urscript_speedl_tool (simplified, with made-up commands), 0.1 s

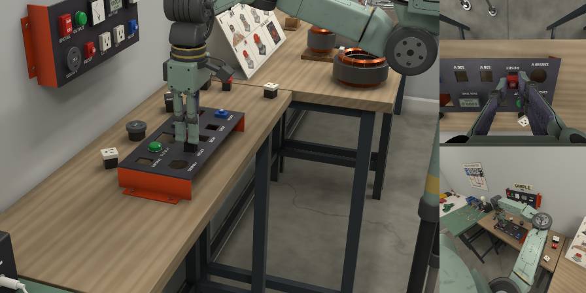R -56 488 1045, 0 100 0, -35 0 -94, 20. Camera 578, 0 45 89, 100 0 0

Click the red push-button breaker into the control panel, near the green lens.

speedl(in_tool([0.000, -0.001, 0.021, 0.00, 0.00, 0.00]), a=5)
rq_move(236)
